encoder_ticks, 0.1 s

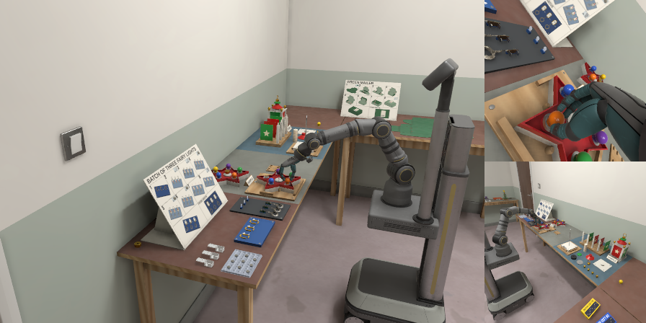R joints -30 24 -5 83 -10 37 18, 558 232 853, 0 0 -100, 97 23 0, 20, tips 13 24 105, 20 56 105, 5 55 105. Torso joints 351. Base. Camera 114 1960 1640, 34 -87 -37, -93 -36 -1
1711,2318,1994,2994,1939,2471,2254,20,13,24,105,20,56,105,5,55,105,351,0,0,2048

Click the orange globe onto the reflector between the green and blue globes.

1711,2318,1994,2994,1939,2471,2255,17,12,22,104,20,52,105,5,52,105,351,0,0,2048
